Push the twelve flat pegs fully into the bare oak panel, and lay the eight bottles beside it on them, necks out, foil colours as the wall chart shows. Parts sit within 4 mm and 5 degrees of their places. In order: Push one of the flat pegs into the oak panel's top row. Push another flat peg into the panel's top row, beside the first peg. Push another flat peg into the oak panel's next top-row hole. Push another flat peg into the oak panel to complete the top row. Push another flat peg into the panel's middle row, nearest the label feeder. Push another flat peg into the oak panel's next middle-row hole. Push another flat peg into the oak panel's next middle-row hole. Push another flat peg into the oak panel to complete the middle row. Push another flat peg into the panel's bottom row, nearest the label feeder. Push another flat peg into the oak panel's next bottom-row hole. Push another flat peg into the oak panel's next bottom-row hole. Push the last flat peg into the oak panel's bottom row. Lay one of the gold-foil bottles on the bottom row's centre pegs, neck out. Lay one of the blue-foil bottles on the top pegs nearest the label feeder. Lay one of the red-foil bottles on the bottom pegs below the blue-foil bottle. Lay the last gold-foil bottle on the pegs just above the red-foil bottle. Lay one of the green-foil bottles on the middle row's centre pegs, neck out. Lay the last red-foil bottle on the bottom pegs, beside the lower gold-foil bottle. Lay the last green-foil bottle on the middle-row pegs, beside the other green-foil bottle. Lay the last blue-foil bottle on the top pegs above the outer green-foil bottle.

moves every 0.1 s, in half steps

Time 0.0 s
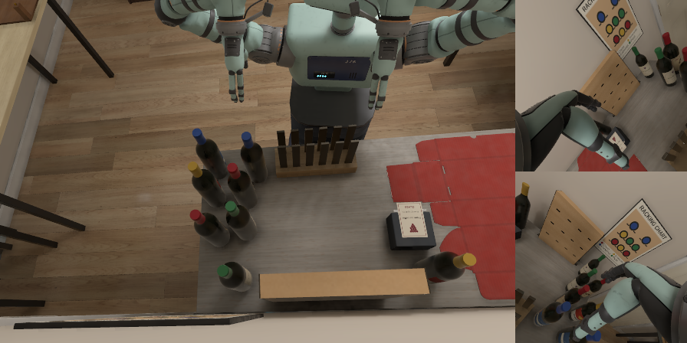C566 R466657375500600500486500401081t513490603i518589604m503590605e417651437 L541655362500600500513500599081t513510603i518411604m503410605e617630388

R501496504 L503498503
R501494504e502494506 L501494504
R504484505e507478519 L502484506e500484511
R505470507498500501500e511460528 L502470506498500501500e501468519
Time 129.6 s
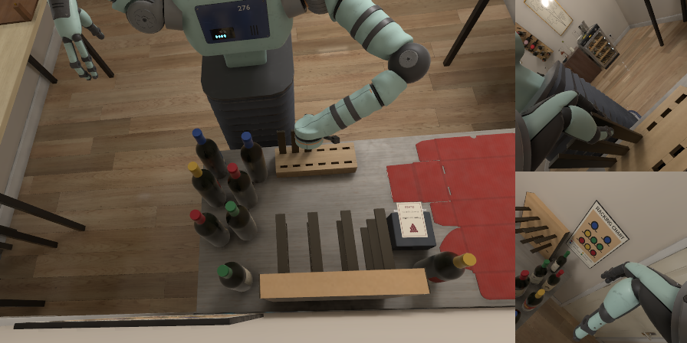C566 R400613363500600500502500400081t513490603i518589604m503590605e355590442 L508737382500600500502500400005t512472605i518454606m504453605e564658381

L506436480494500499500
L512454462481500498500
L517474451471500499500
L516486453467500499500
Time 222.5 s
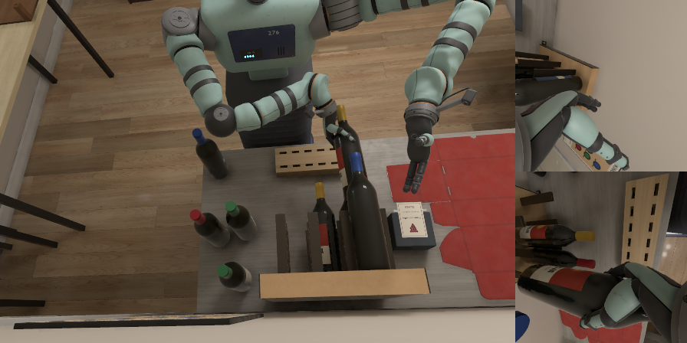C566 R535723360567511426484599500070t511502605i518588605m503581605e446685367 L550645309456447428499420560081t512511603i518411604m503411606e599636419

hold
R501494475492506500500
R502496446487510499500
R501496430487506499500
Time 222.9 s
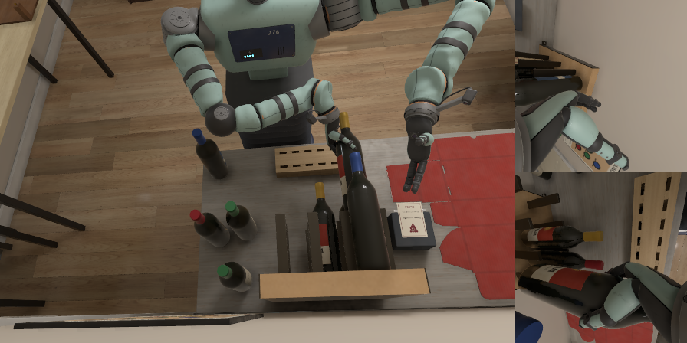C566 R536723352563508423484599497070t512502605i518588605m503581605e446685367 L550645309456447428499420560081t512511603i518411604m503411606e599636419

R497496425490504500500
R496496421
R496494419
R496494421
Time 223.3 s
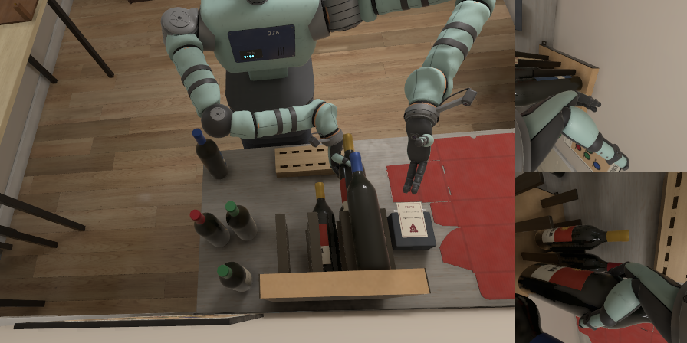C566 R536724333562507422484599496070t512502605i518588605m503581605e444683366 L550645308456447428499420560081t512511603i518411604m503411606e599636419

R498494420
R499494422
R496494427t500531496i498482504m502485500
R496494439494500499500
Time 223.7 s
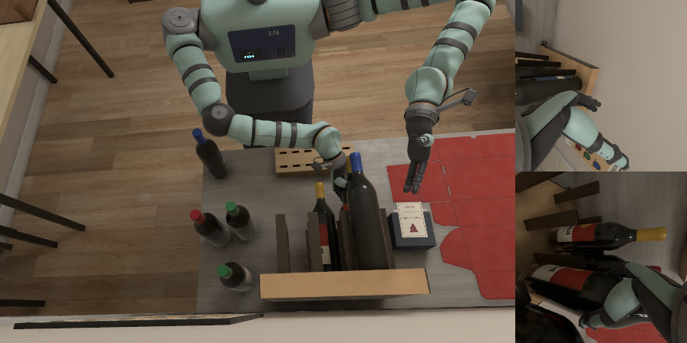C566 R536725316562507422484599496069t513502605i517587605m503581605e445682366 L550645308456447428499420560081t512511603i518411604m503411606e599636419

R495496452
R494498466
R495502479494500499500t498523499i499487503m502488500
R496506493t499508500i500496501m501496500
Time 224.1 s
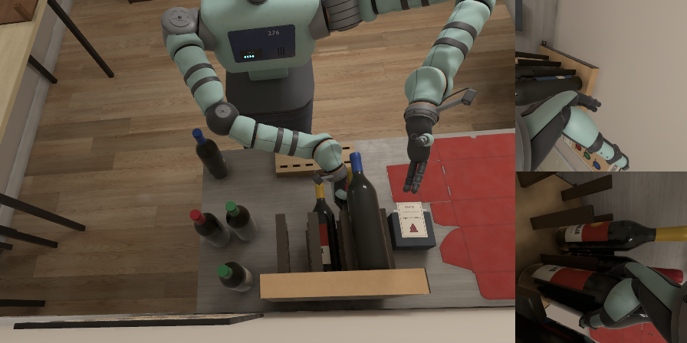C566 R536726309562505422484599494070t512502605i516588605m502582605e447683367 L550645309456447428499420560081t512511603i518411604m503411606e599636419

R497506497494500499500t501500500i501500500m500501500
Rt501499500i501501500
R498500498t501499500m500502500
Rt501498500m501502500
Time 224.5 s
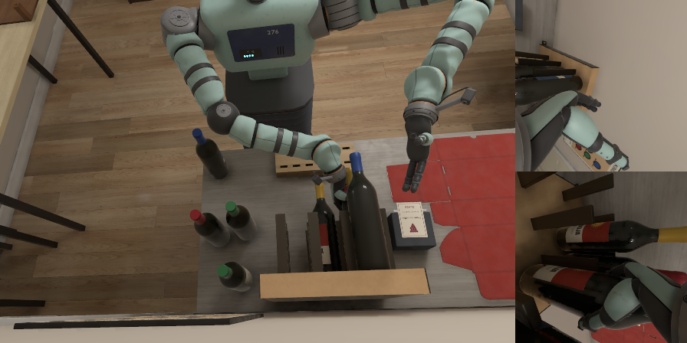C566 R536727309562504422484598492075t512500604i517590604m502584605e448684368 L550645309455447428499420560081t512511603i518411604m503411606e599636419

Rt501494500m501505501
R497498505502496502500t501489498m501505500
R495496507506492501500i500498501
R495496507508490500500t500495499
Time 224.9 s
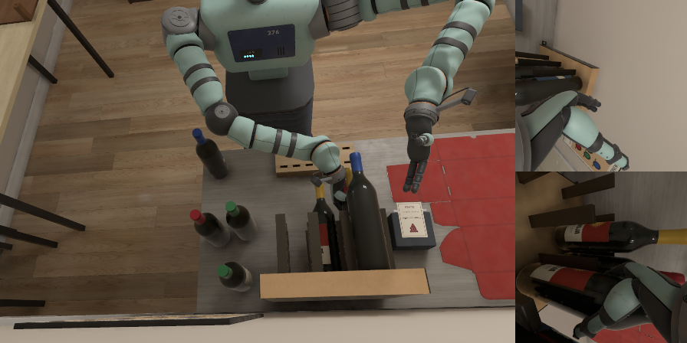C566 R536728309565506425484599494081t514490603i517590604m503589605e447683367 L550645309456447428499420560081t512511603i518411604m503411606e599636419

R494498508508490500500i501498501
hold
Ri501500500
Ri500501500
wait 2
